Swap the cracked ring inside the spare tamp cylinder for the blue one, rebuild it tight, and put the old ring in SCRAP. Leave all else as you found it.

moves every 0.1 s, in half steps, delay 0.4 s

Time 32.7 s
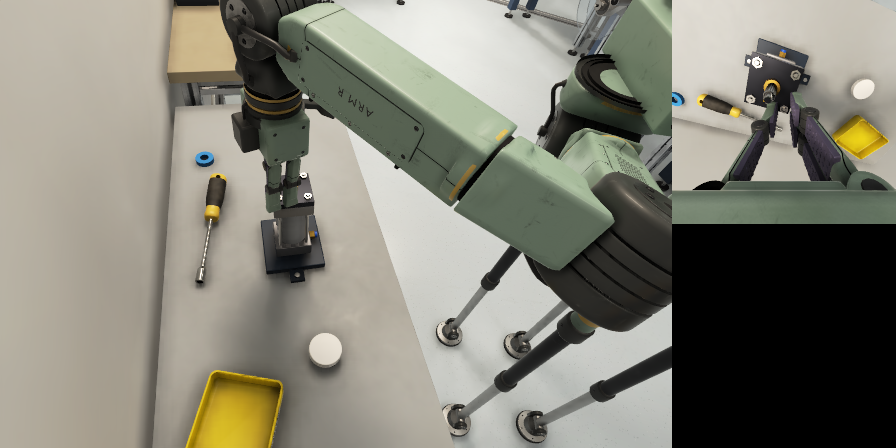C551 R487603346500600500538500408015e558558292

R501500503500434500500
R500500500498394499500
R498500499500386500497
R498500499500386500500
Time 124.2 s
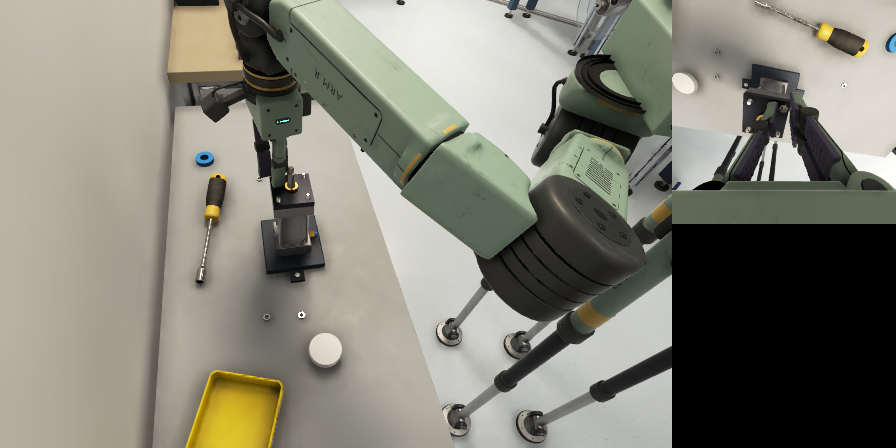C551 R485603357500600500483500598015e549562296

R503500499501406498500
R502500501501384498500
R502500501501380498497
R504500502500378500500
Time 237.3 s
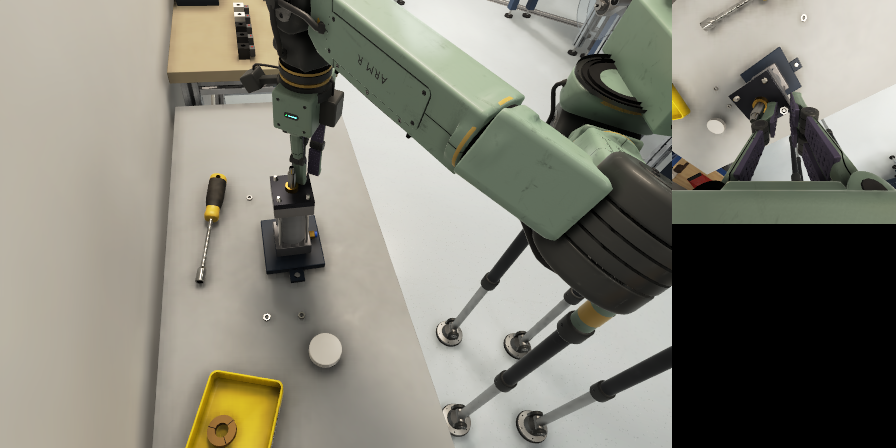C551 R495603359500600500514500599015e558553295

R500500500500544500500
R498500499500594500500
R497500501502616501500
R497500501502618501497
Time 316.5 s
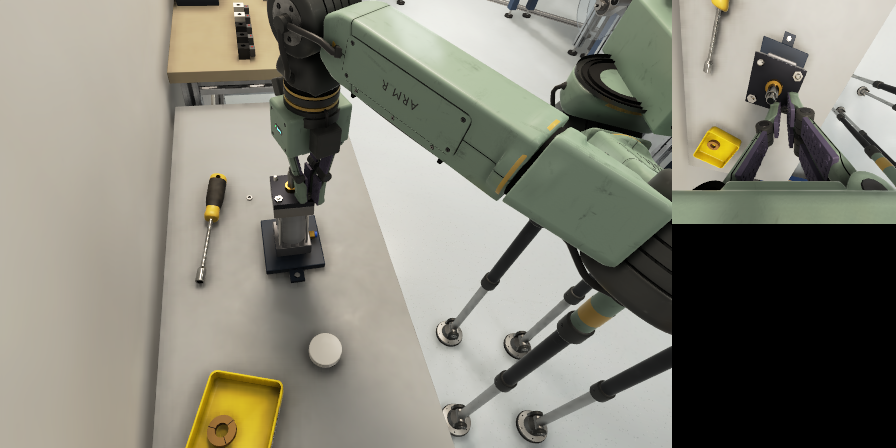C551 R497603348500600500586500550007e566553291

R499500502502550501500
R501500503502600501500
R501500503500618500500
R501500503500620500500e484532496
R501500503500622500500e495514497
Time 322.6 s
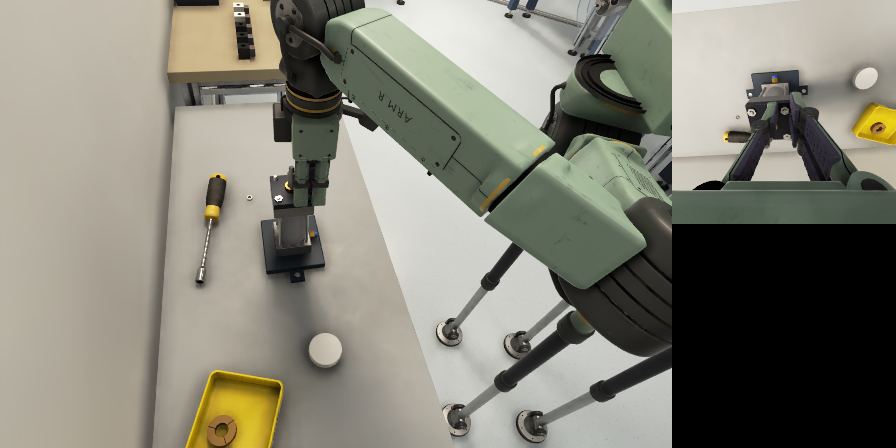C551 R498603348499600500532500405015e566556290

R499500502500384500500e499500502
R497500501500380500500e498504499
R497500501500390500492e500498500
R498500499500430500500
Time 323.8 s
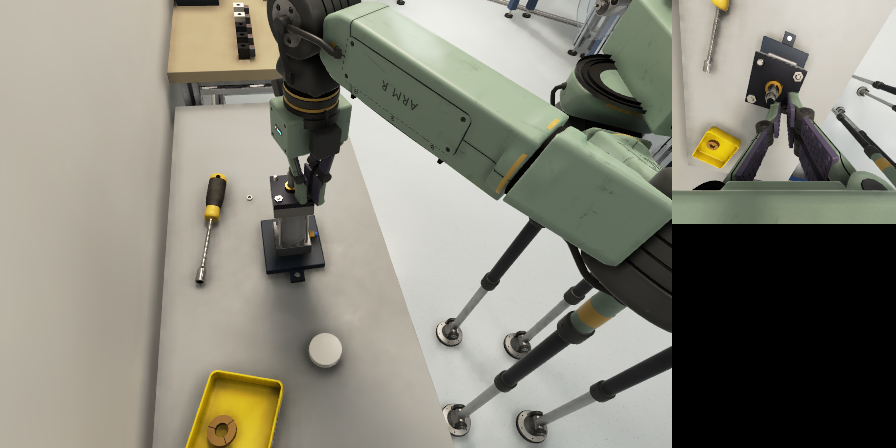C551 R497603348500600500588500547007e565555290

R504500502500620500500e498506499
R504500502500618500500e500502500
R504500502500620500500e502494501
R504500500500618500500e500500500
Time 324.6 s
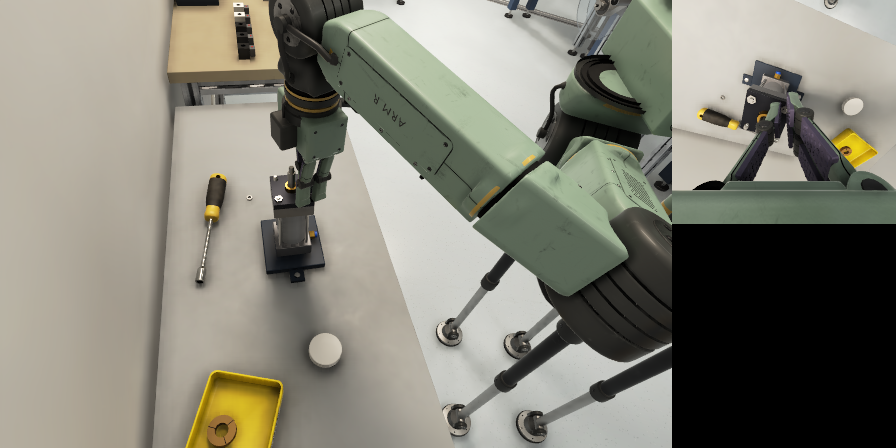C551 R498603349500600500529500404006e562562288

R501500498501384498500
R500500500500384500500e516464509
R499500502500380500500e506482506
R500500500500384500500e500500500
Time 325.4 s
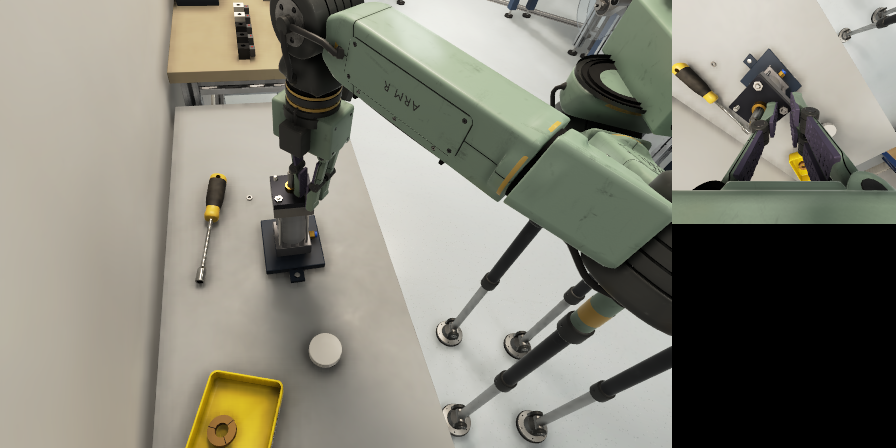C551 R498603349500600500594500465016e566554290

R496500498500482500500
R498500499500542500500
R499500502502594501500
R501500503502616501500
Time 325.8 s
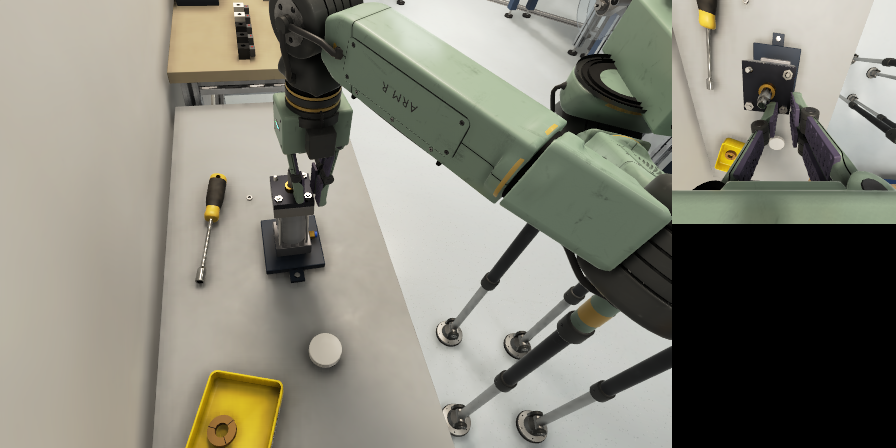C551 R498603349500600500589500545012e566554291

R501500503500620500500e485534494
R501500503500620500500e492516498
R504500502500620500500e501502498
R504500502500620500500e501502498
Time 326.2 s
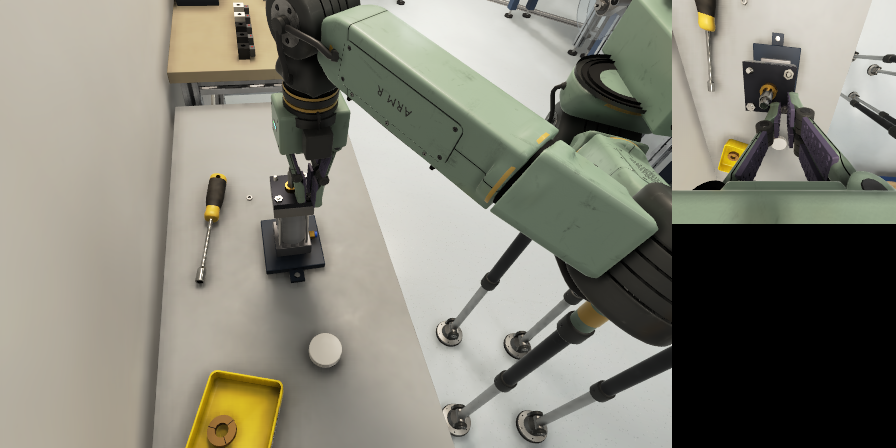C551 R497603348500600500600500506007e563561289

R504500502500618500500e504494500
R504500500500618500500e501504498
R503500499500604500508e504492500
R501500498500522500500e516468504
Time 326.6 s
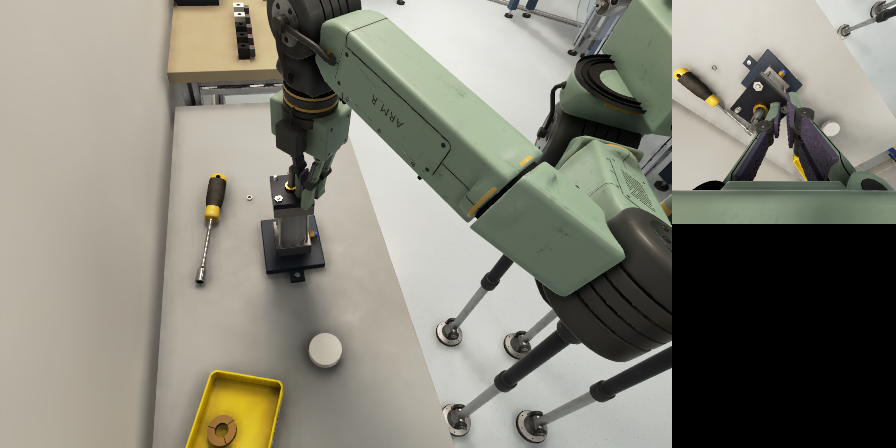C551 R498603349500600500566500425007e562562289

R501500498500434500500
R499500497501394498500
R498500499501388498500e507482504
R500500500500388500500e505488503
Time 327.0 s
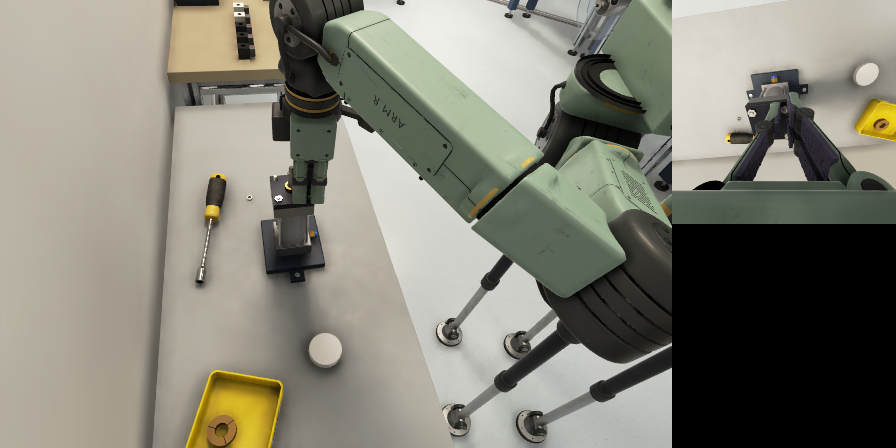C551 R498603349500600500498500400010e564559289

R500500500500388500500e502498501
R501500498500386500500e500502500
R500500500500384500500e500500500
R500500500500388500500e498504499
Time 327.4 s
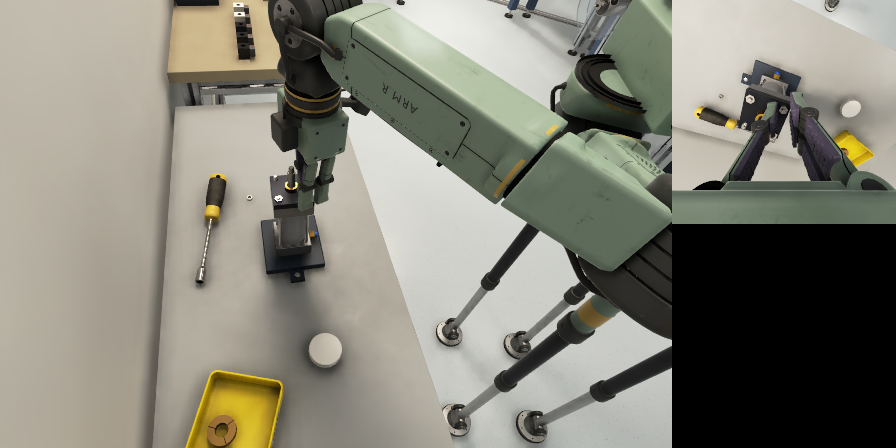C551 R498603348500600500568500427015e566554290

R500500500500392500491e500500500
R498500499500432500500
R498500499500482500500
R500500500500538500500
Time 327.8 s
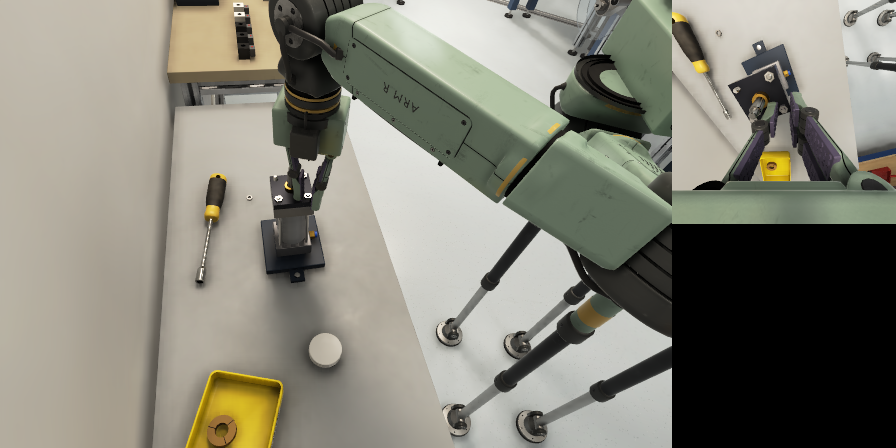C551 R498603348500600500600500492015e566554290

R500500500500584500500
R500500500500604500500
R500500500500610500497
R502500501500608500500e490520497
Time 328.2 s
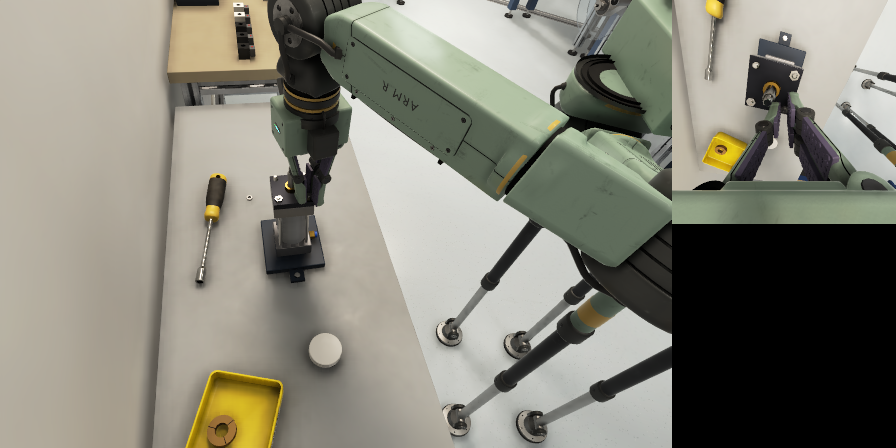C551 R497603348500600500592500538008e566555290

R502500501500608500500e498504499
R502500501500606500500e502496501
R502500501500608500500e500500500
R502500501500608500500e502496501
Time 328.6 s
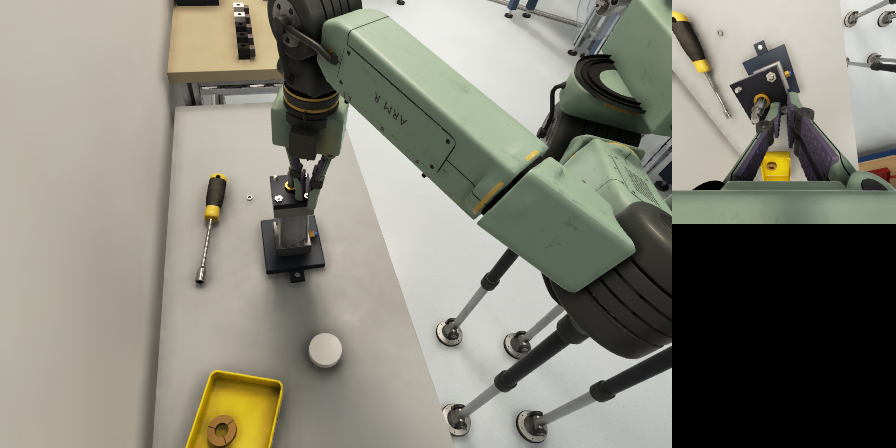C551 R497603348500600500596500473007e562562289

R502500501500598500500e502496501
R500500500500562500500
hold
R500500500
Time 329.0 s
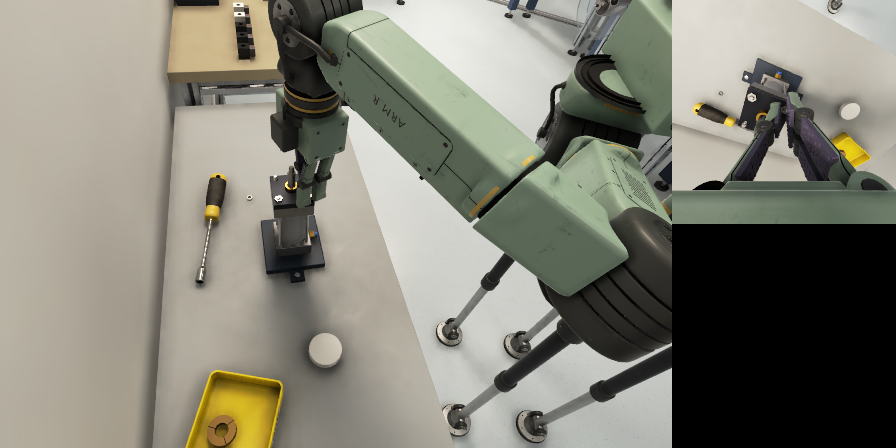C551 R498603349500600500537500407006e562562289

hold
R500500500500500500509
hold
hold
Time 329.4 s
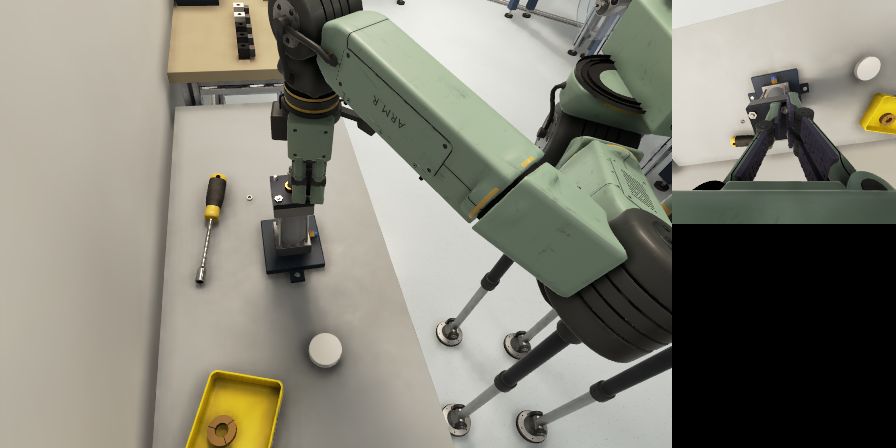C551 R498603349500600501500501400006e562563289

hold
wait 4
R500496500
R500478500
R500456500
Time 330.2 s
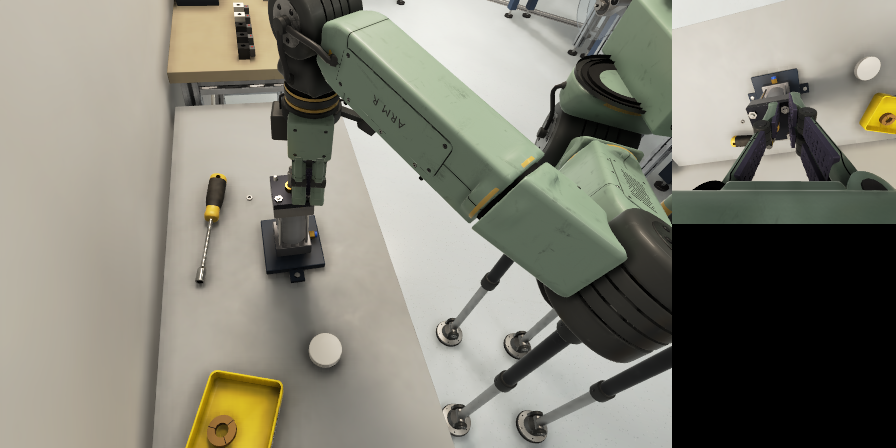C551 R498603349500600501500501400016e562562289

R500442500
R499442502500496500500
R493456508500470500500
R484474516498440499500e496452525
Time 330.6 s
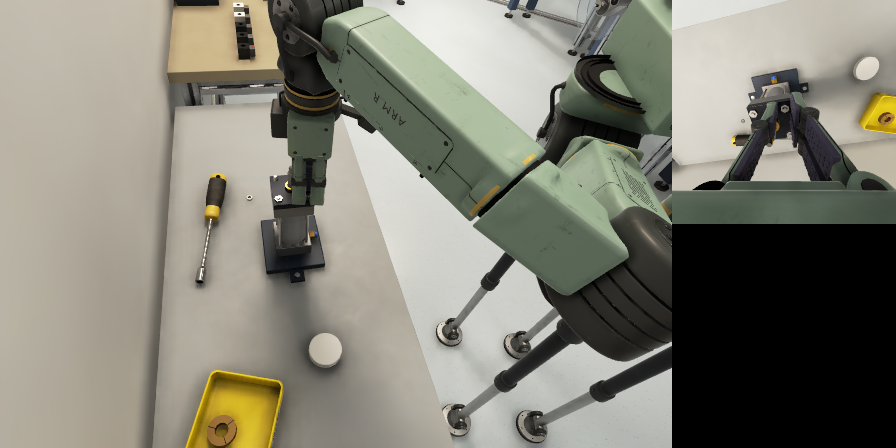C551 R498601349500600501500501400016e562562289

R464486537498422499500e478444540
R444492556500414500500e448466549
R431502569500412500500e427488556
R426516578500412500500e416510559
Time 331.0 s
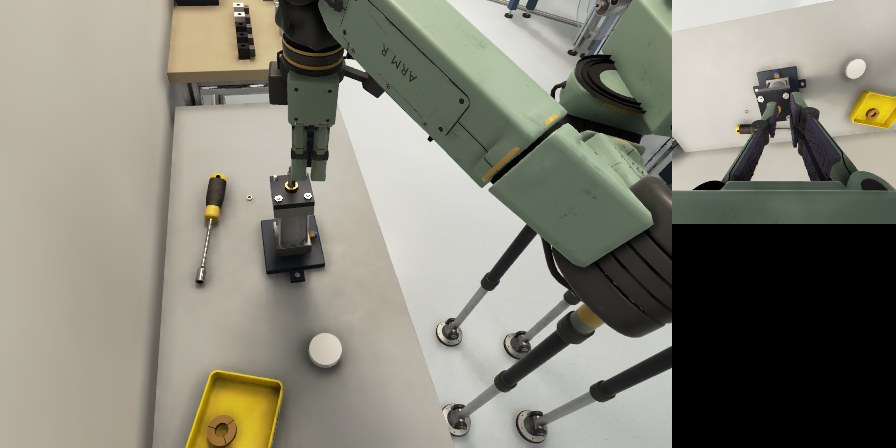C551 R497589350500600501516501401016e561552293

R429534577499410502500e423514558
R436554568501410503500e434524551
R449574552501410503500e448536533
R460592540502410501500e459540521
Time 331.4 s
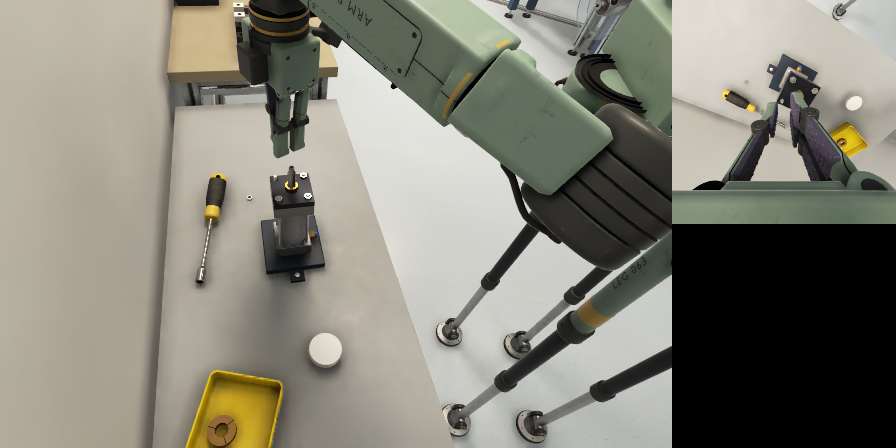C551 R484588362501600500572499430016e547548306

R474606527502410501500e476528510
R486612513499416502500e487528500
R495608504499438502500
R499598502501464503500
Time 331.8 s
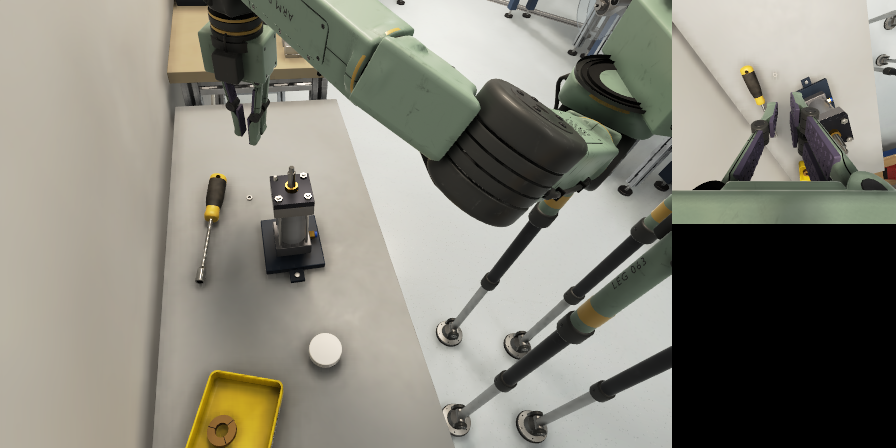C551 R472601376501600500600499491016e534555314

R502572501502484501500
R503546499
R503524499
R501508498
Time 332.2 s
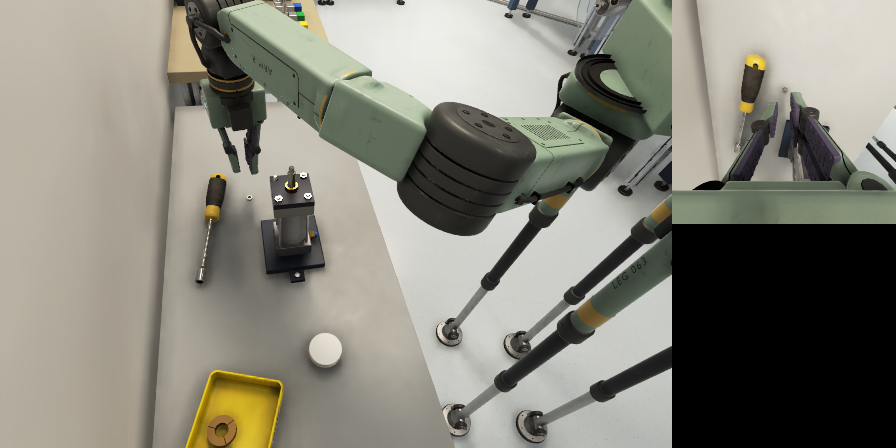C551 R469622379501600499591500541016e532559315

hold
hold
R500514500
R500528500500502500500
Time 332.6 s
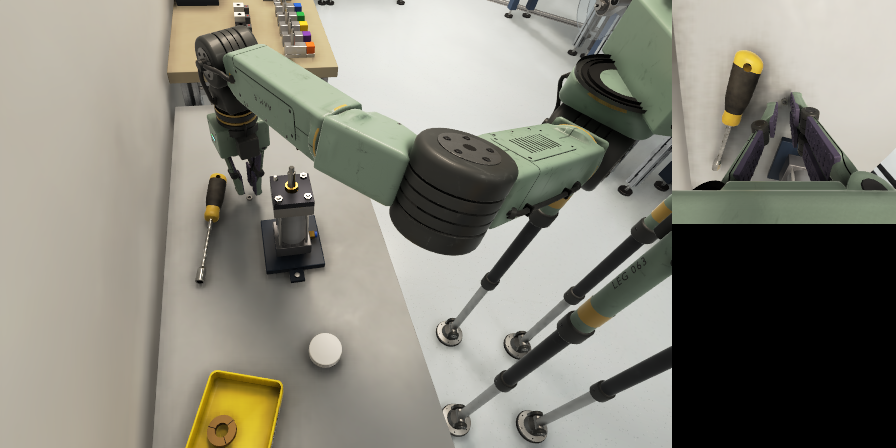C551 R469633379500600500588500547016e531564313

R502532501
R502526501
hold
R500504500
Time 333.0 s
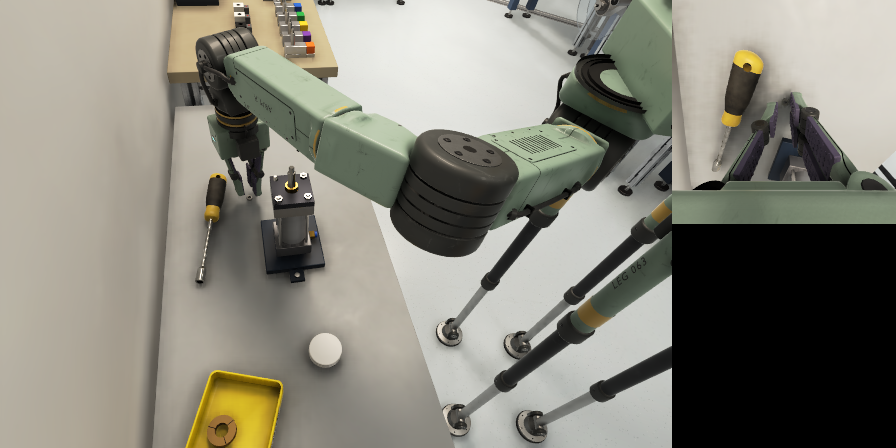C551 R469635379500600500588500547016e531566313

R500500500500500500491
hold
hold
hold
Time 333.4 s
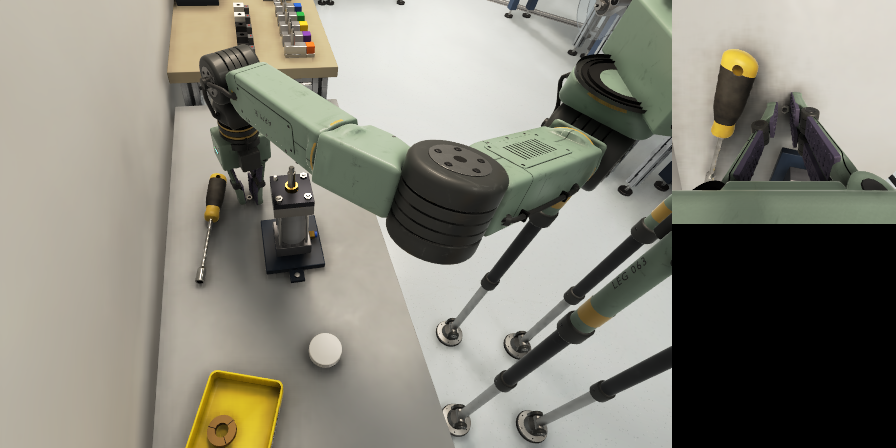C551 R469640379500600500589500547016e530567313

hold
R500500500500500500497
hold
hold
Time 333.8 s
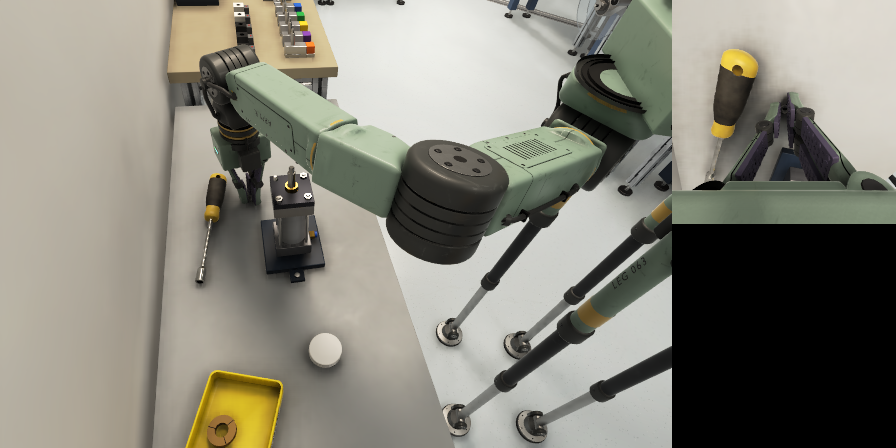C551 R469640379500600500589500547007e530567313

R500476500
R500448500
R500422500
R500412500500494500500
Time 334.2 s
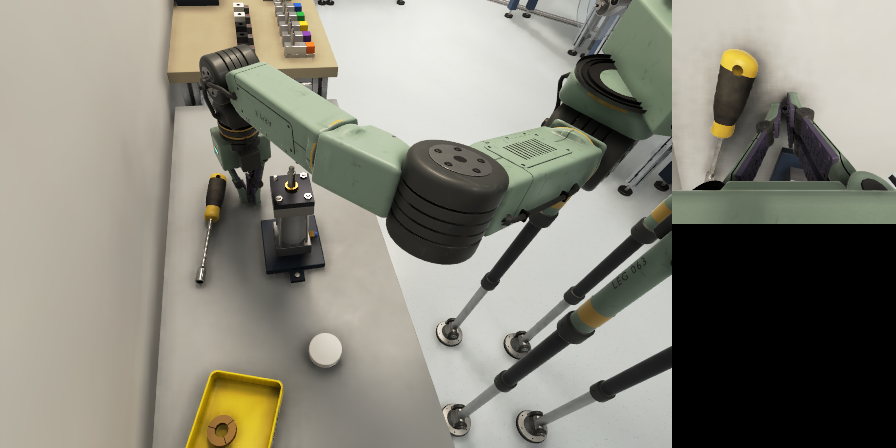C551 R469640379500600500589500547007e530567313

R499416497500460500500e507476504
R502422496500422500500e507478504
R504430493500404500500e506484501
R507428492498396499500e510476503
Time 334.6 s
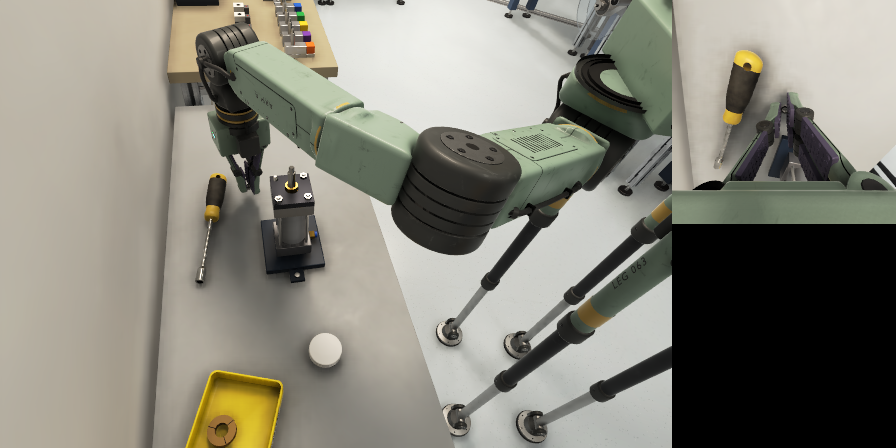C551 R469627379500600500588500547006e532560314

R509432487501396498500e509482500
R511432483501394498500e515476497
R518438476501396498500e521476491
R523440469498394499500e528474486
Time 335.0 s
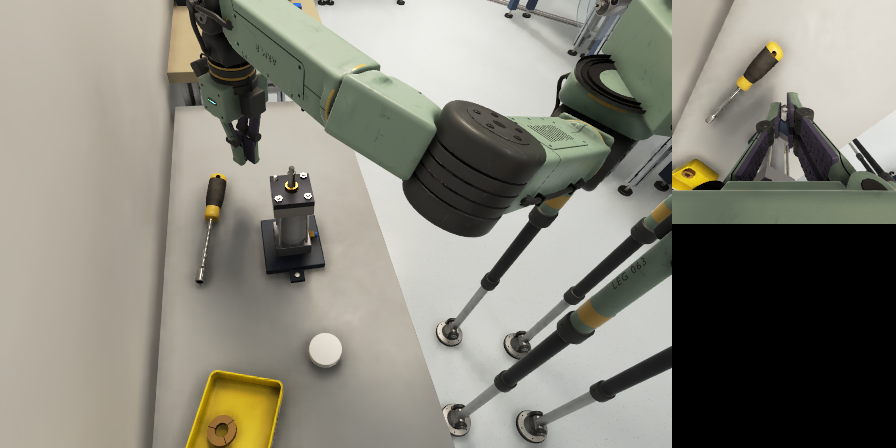C551 R470610378499600500548500588006e534556314

R530450462498396499500e536474479
R535460453501394498500e539484469
R540474447501394498500e546492461
R538488446501396498500e544500460
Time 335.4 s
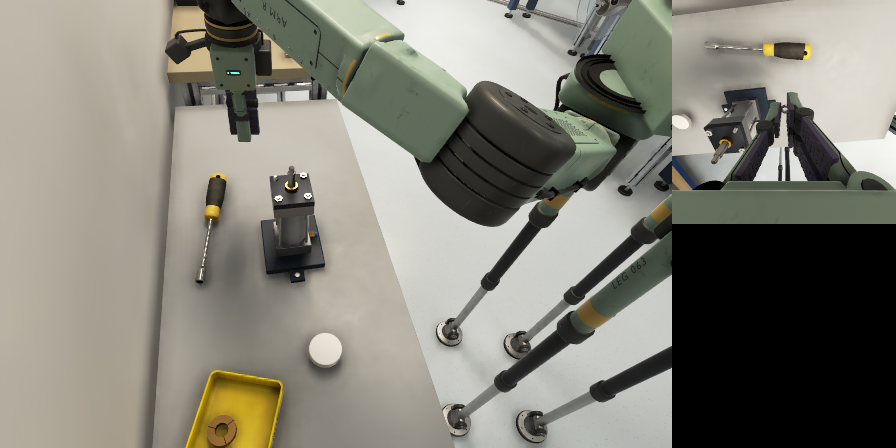C551 R473595373500600500472499596006e539551312

R534504455499398497500e542496468
R525518466499402497500e530510471
R514536483498438499500e511526476
R504552493500474500500
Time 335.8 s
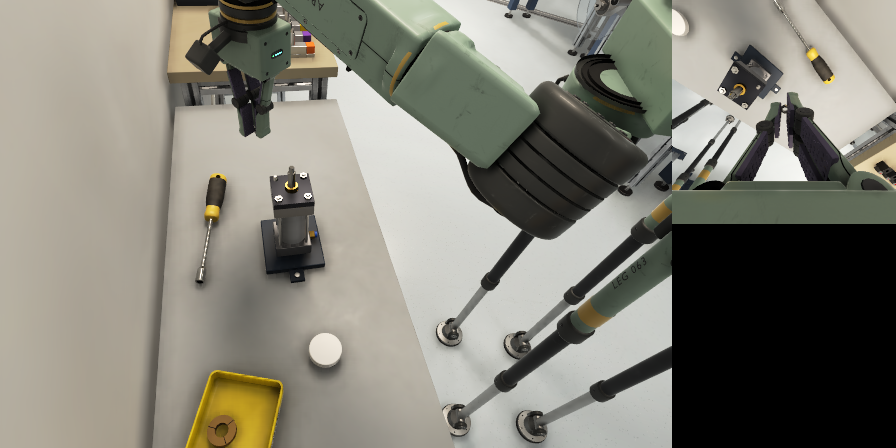C551 R480588364500600501417499555006e546548306

R500550500
R500538500
R500518500
hold
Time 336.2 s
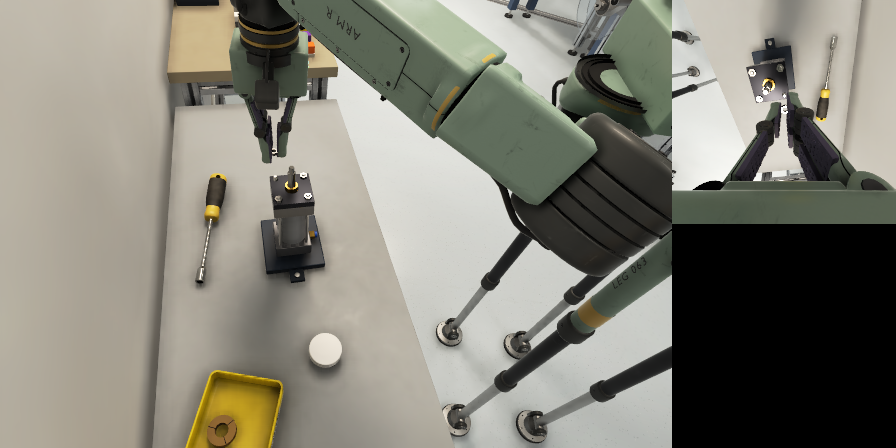C551 R486593357500600500400500492006e553552299

R500500500
hold
hold
R500504500500498500500
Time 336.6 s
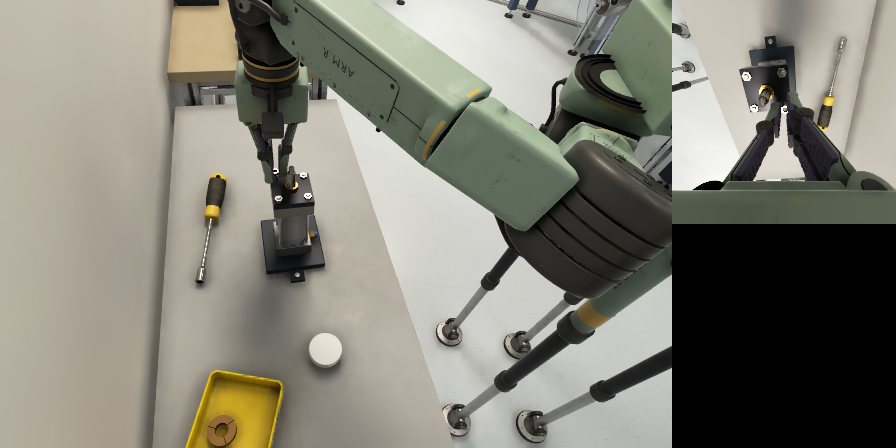C551 R486600357500600500400500491006e553554298

R500508500500490500500
R499510502500452500500
R499508502500418500500
R500504500500440500500
R500502500500478500500
R500502500
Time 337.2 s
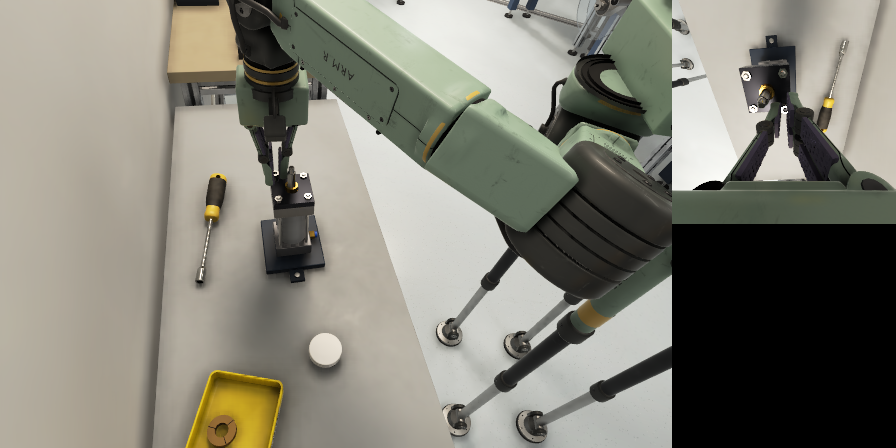C551 R485602357500600500403500475006e553553298

hold
hold
R501502498500550500500e490526493
R501502498500600500500
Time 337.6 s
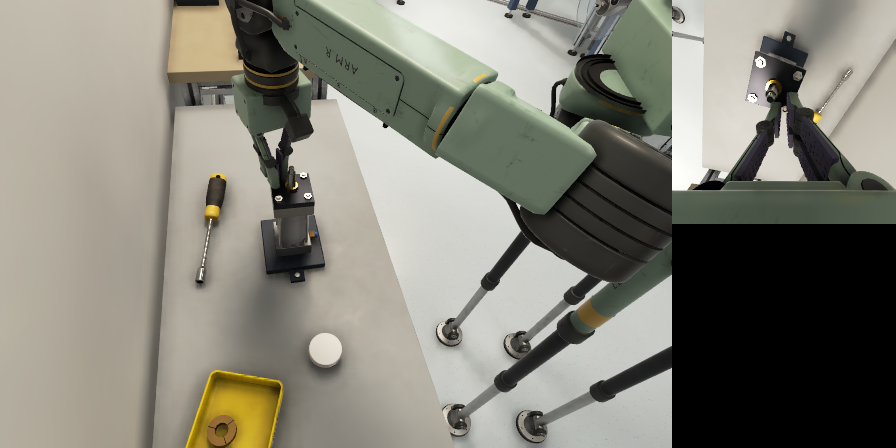C551 R485602357500600500414500450006e554550299

R499502497500616500500
R499502497500618500500
R499502497500618500500
R498502499500620500500
R498502499500620500500e494512499
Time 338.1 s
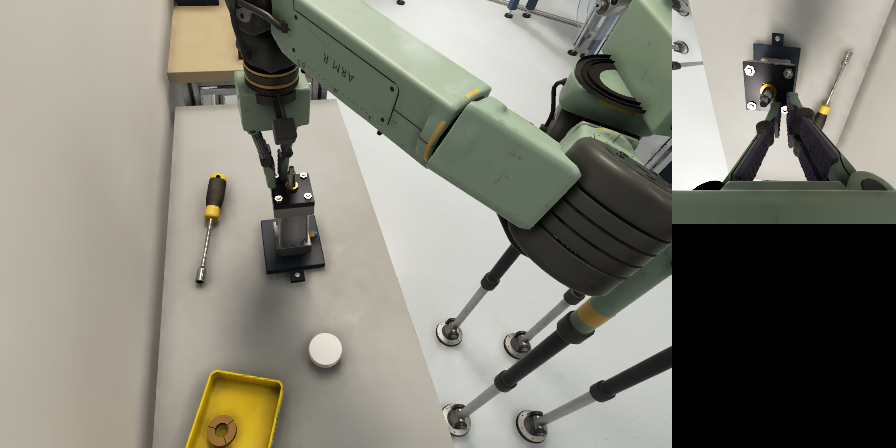C551 R485602357500600500401500484006e553554298

R498502499500618500500
R497502501499618502500e499498502
R497500501500604500509
R499500502500518500500
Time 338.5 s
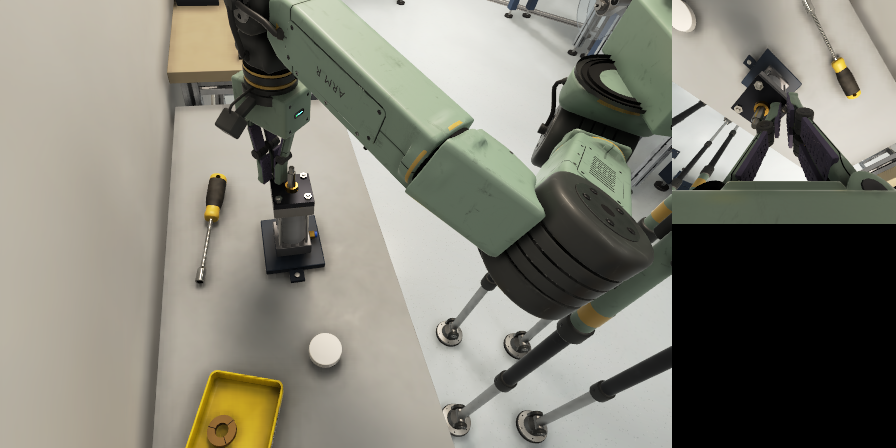C551 R485602357500600500425500567006e549562296

R498500504500432500500
R499500502500390500500
R499500502502380501500
R497500501500380500500
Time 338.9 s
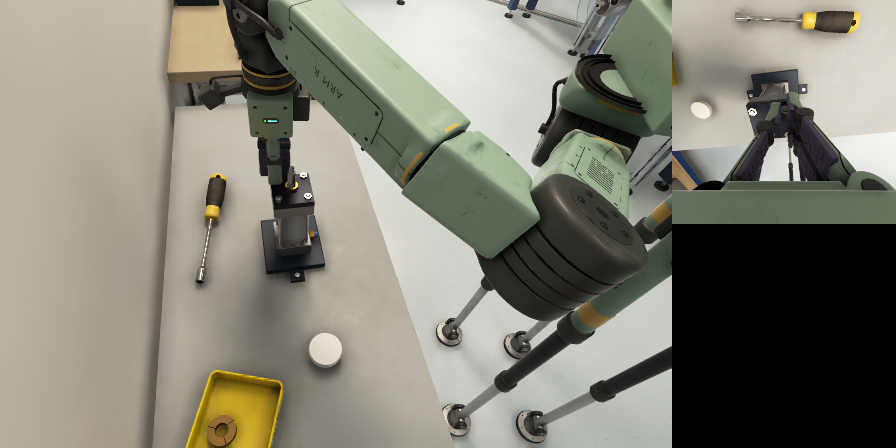C551 R485602357500600500502500600006e549562297

R500500500500384500500e507482504
R501500498500384500500e501502498
R501500498500382500500e501504498
R500500500500382500500
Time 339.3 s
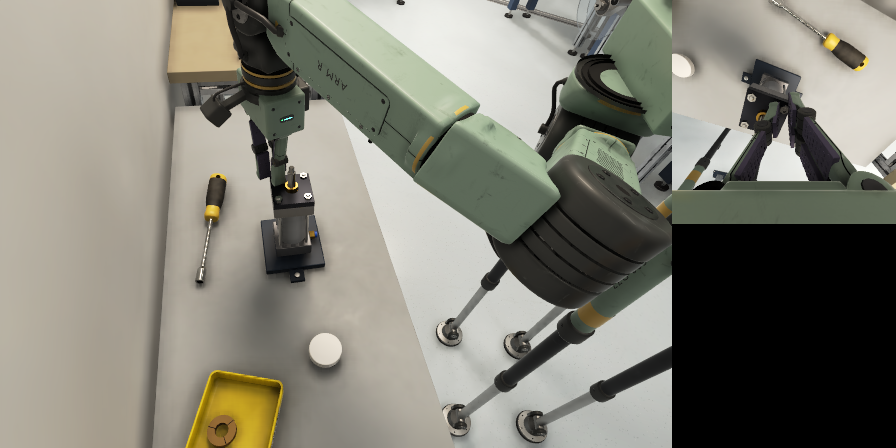C551 R485602357500600500430500571016e552554298

R502500501500392500492
R503498499500432500500
R504500500500480500500
R502502501500544500500e491524491
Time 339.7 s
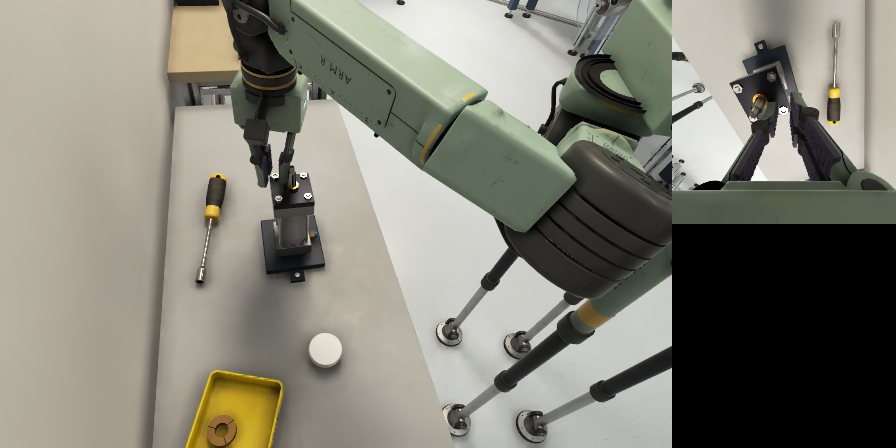C551 R485602357500600500400500501015e552554298

R500500500500594500500
R498502499500614500500
R500500500500620500500
R500500500500618500500
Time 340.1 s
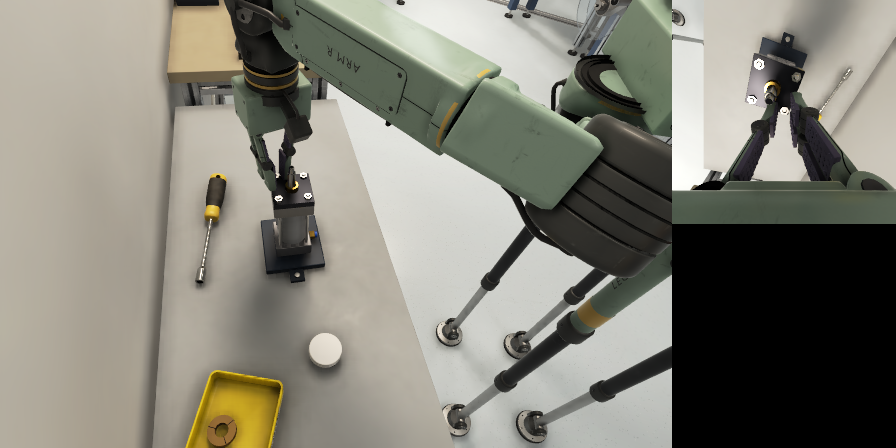C551 R486602357500600500412500452015e555549299

R500500500500620500497
R500500500500618500500e488520501
R498500499500618500500e496510500
R498500499500620500500e498504499
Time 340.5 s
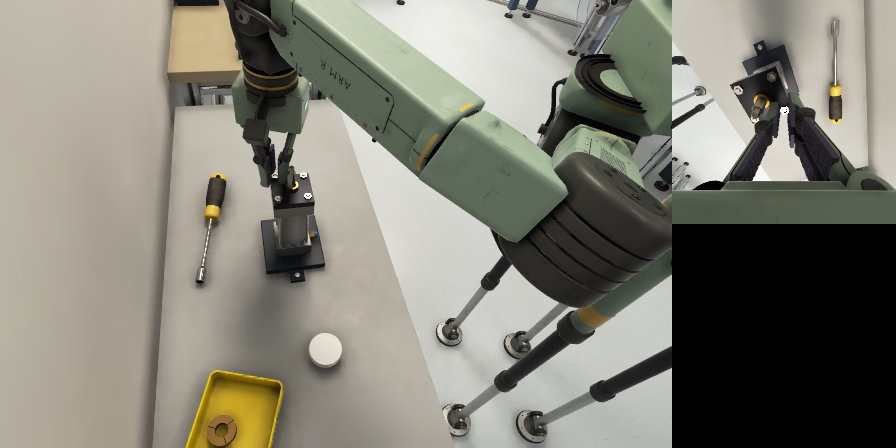C551 R485602357500600500408500538009e551559297

R497500501500604500507e502494501
R499500502500520500500
R501500503500430500500
R502500501500392500500
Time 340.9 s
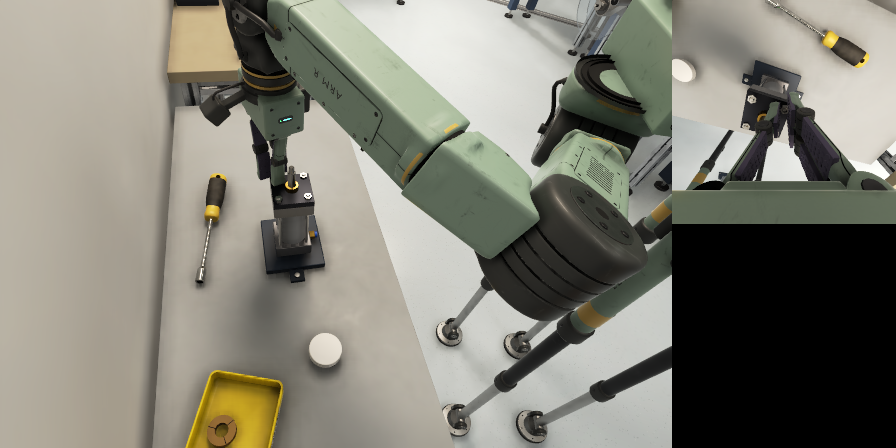C551 R485602357500600500472500596008e549562297

R500500500500384500500
R500500500500384500500e508482502
R500500500500384500500e504492500
R501500498500384500500e501502498
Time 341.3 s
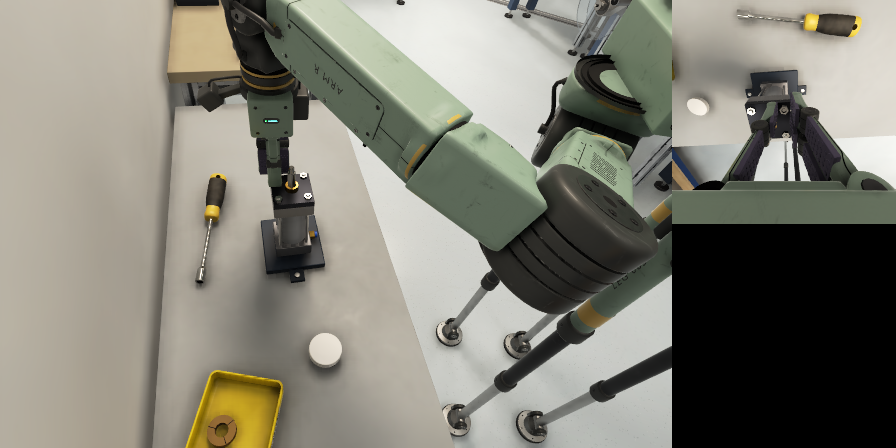C551 R485602357501600500477500597015e550559297

R501500498500380500500e504496500
R500500500500384500500
R502500501500390500492e511476506
R502498501500428500500
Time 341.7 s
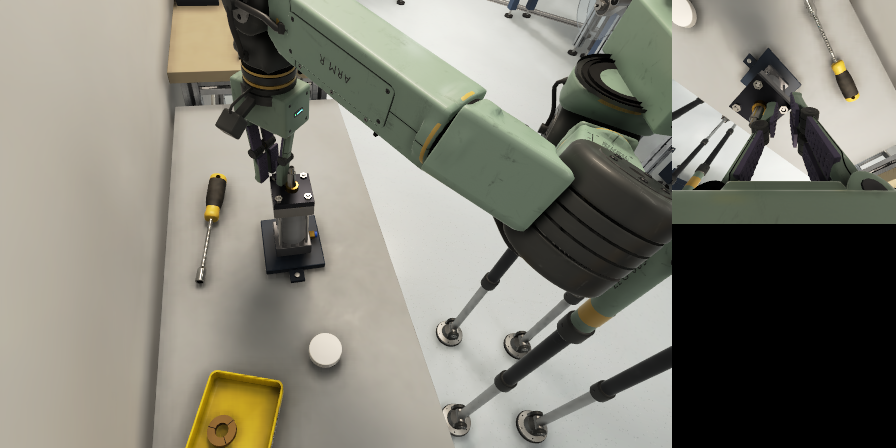C551 R485603357500600500406500534015e552554298

R503500499500478500500
R502500501500542500500e493522492
R500500500500594500500
R501500498500614500497
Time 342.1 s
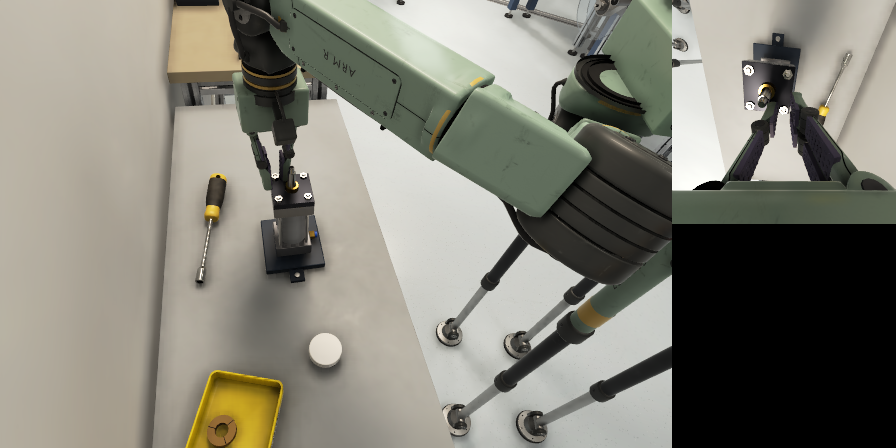C551 R485602357500600500411500455014e554550299

R501500498500618500500
R498500499500620500500
R498500499500618500500
R498500499500618500500e494516499
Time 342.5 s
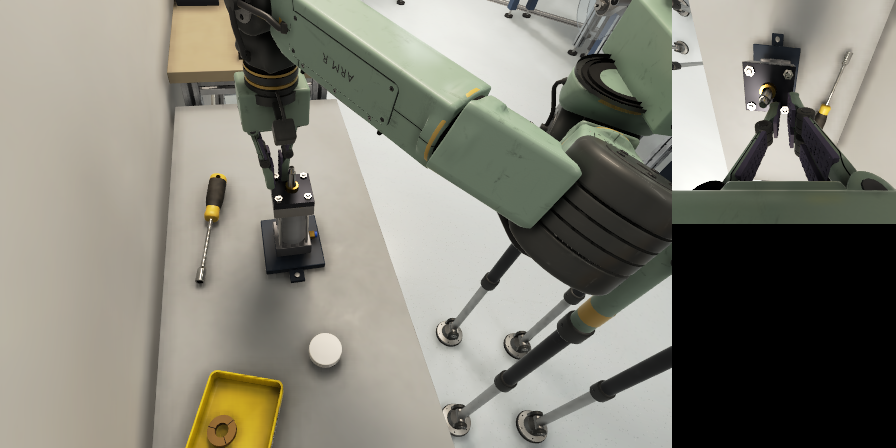C551 R485602357500600500400500494008e552556297

R498500499500618500500
R498500499500618500500e500500500
R499500502500600500507e504490500
R499500502500520500500
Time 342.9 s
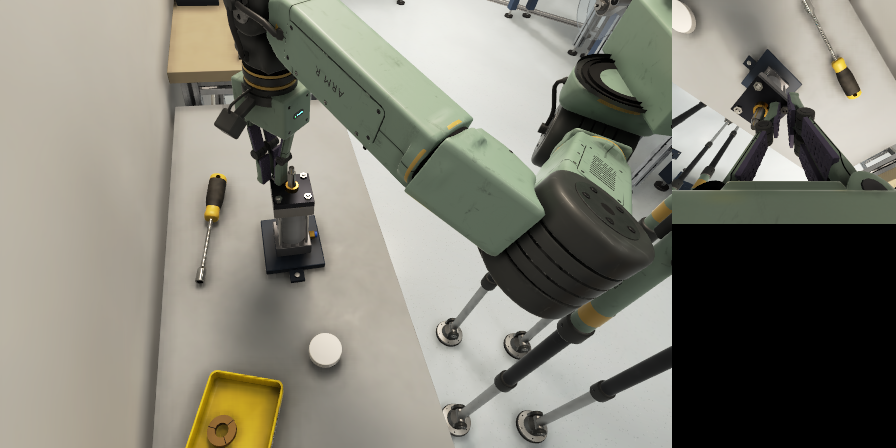C551 R485602357500600500433500575008e549562296

R499500502502434501500
R500500500500390500500
R502500501500382500500
R500500500500382500500e512474504
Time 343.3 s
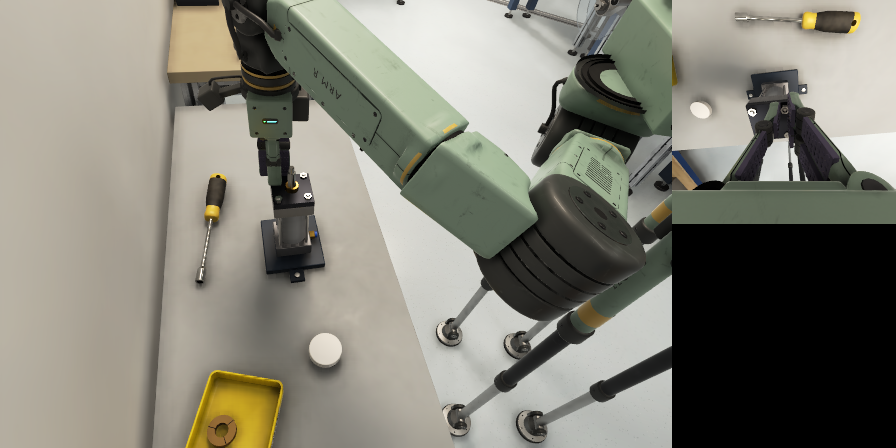C551 R485602357500600500500500600010e549562297

R501500498500382500500e504492500
R501500498500384500500e503498499
R500500500500382500500e503498499
R500500500501382498500
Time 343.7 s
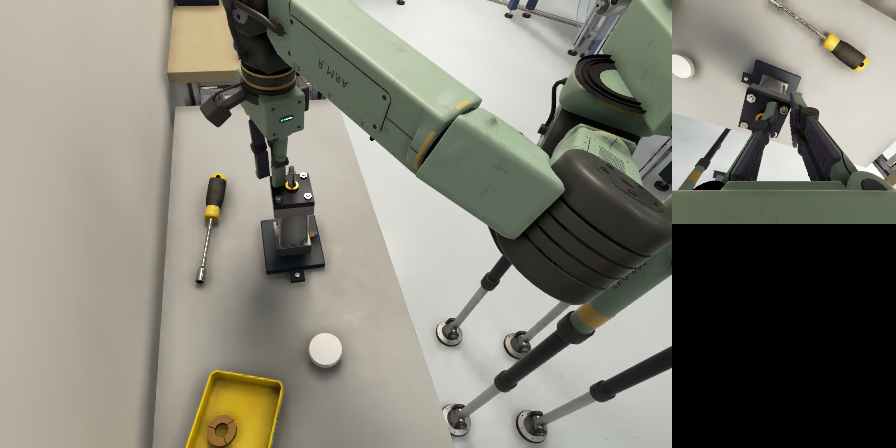C551 R485603357500600500429500571015e552554298

R502500501501390498492
R502498501500428500500
R504500502500470500500
R502500501
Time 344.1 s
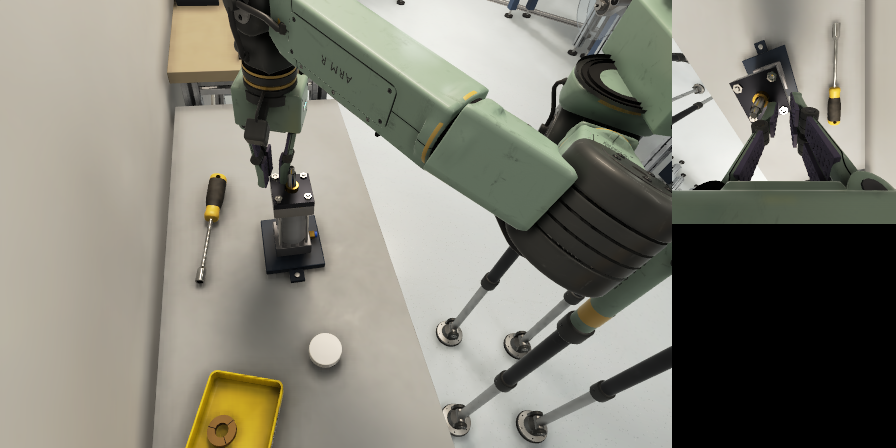C551 R485603357500600500400500491015e553552298

hold
R502500501500502500497
hold
R500500500500508500500
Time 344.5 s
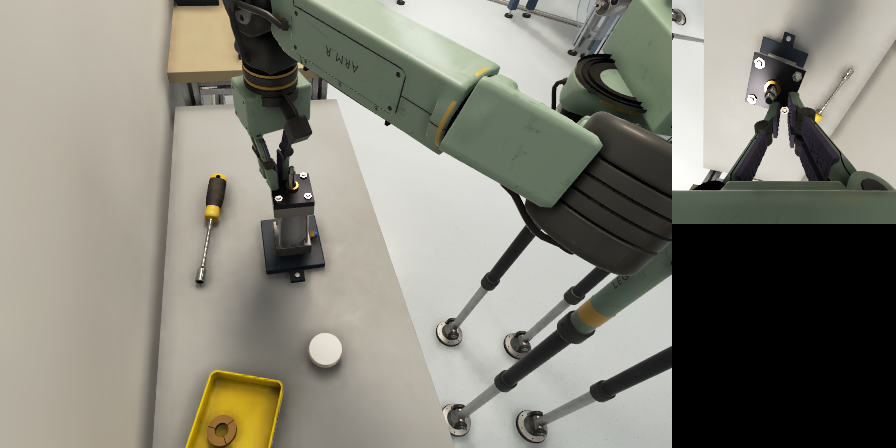C551 R485603357500600500414500449009e555548300

R501500498500550500500e491526491
R501500498500594500500
R501500498500616500500
R499500497500620500500
